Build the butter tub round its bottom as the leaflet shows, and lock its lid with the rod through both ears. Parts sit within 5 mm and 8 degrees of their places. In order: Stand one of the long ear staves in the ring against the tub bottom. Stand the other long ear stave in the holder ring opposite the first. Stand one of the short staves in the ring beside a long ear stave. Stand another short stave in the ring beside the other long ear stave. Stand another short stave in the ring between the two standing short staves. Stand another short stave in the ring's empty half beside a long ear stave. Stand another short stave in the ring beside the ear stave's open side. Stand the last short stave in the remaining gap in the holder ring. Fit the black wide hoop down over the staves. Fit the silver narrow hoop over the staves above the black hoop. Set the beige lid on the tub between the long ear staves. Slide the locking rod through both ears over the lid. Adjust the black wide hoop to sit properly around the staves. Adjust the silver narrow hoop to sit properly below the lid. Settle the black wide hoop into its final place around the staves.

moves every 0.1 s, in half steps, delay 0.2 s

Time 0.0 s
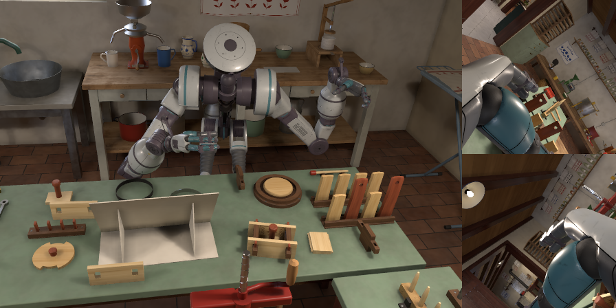C532 R496688582599486508504470405119t521486652i530630654m506630655e396788667 L647686683455510411411490544119t521513652i530370654m506370654e640793762

hold
R500496500 L500496500
R500486500e500488500 L500488502e497486518
R500474502e500474502 L500476502e495472530
R499462504e499460504 L500464502e494460534
R500454502e500454502 L500456502e500452526
R500442500e501446496 L500446500498500500500e506444525
R500442500e501446494 L500444500e511442522
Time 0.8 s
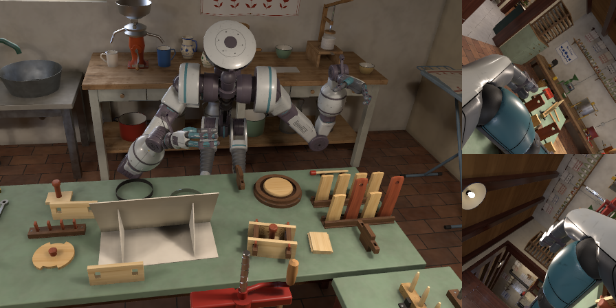C532 R496682582599486508504470405119t521486652i530630654m506630655e396781667 L647681683455510411411491545119t521513652i530370654m506370654e640785767

R500448500498500500500e501450496 L500448500e510446516
R500456500e502456502 L500456502e502454511
R500458500e502456502 L500458500e501456508
R500454500e502454502 L500456500e503454509
R500452500e502452500 L500452500e505452507
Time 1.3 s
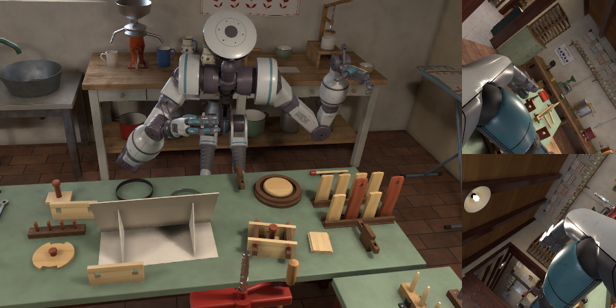C532 R496669582599486508504469405119t521486652i530630654m506630655e396769666 L647668683455509411411491545119t521513652i530370654m506370654e642772771

R500452500e502452500 L500452500e503452507
R500454500e502452502 L500454500e503452507
R500454500e502452502 L500454500e503454507
R500452502e502452502 L500454502e501454506
R500454502e501452504 L500456502e501456506
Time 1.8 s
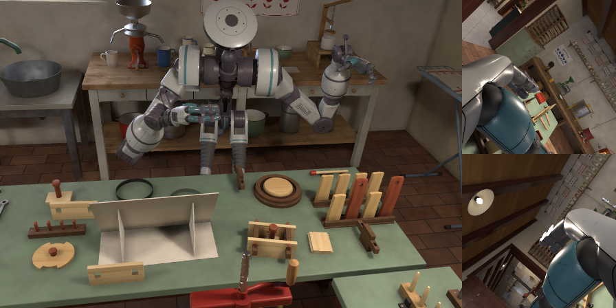C532 R496657582599486508504469405119t521486652i530630654m506630655e396757667 L647656683455509411411491545119t521513652i530370654m506370654e643760773

R500458500e501454506 L500458500e499458504
R500458500e501452504 L500456500e501456504
R500458500e503452507 L500456500e499456506
R500458500e505452509 L500456500e499454506
R500464498e506454513 L500462498e495458507
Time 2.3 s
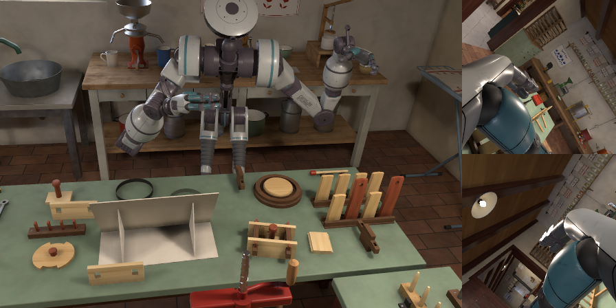C532 R495645583599486508504469405119t521486652i530630654m506630655e397745668 L647645683455509411411491545119t521513652i530370654m506370654e644748774

R500474498e505458517 L500472498e488466508
R501490496502500500500e506476515 L501484496502500500500e488478510
R501502496 L500496498
hold
hold
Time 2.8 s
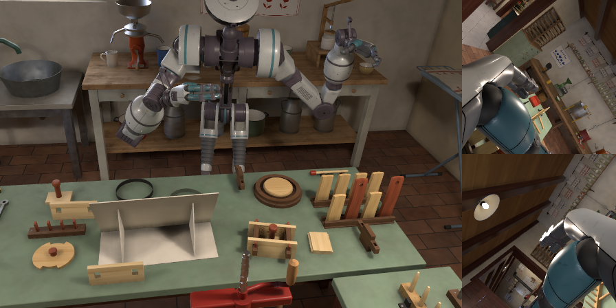C532 R495639582599486508504470405119t521486652i530630654m506630655e398737671 L647637683454509411411491545119t521513652i530370654m506370654e642742776

L500496500
hold
hold
E491495
E475486
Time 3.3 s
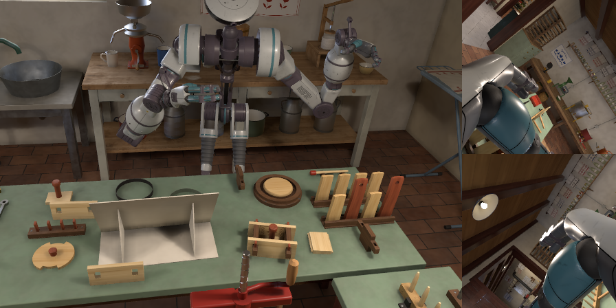C532 R496640582599486508504470405119t521486652i530630654m506630655e398738671 L647638683454510411411490545119t521513652i530370654m506370654e642741776

E463478
E465480
hold
hold
hold
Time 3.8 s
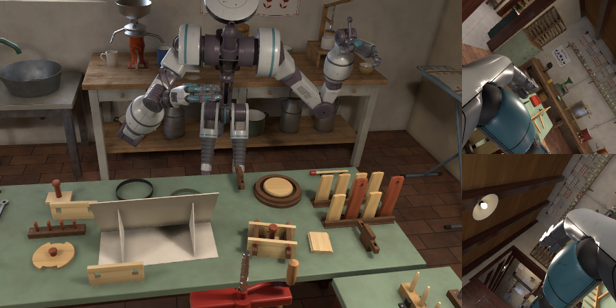C532 R496640582599486508504470405119t521486652i530630654m506630655e398738671 L647638683454510411411491545119t521513652i530370654m506370654e642741776

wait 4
B499502501
B497507505
B494515509
B490522514
B487528517
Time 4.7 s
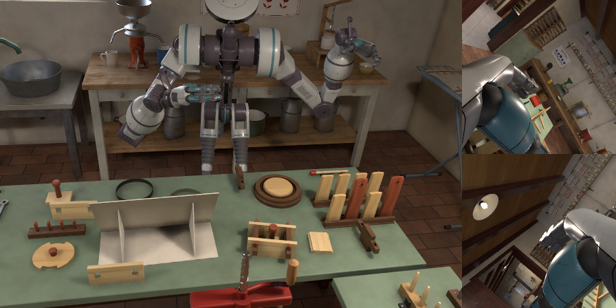C532 R498640582599486509504470405119t521486652i530630654m506630655e402738671 L649637684455510411411491544119t521513652i530370654m506370654e644741779

B485532521
B484535522
B484536523
B484536523
B484535523
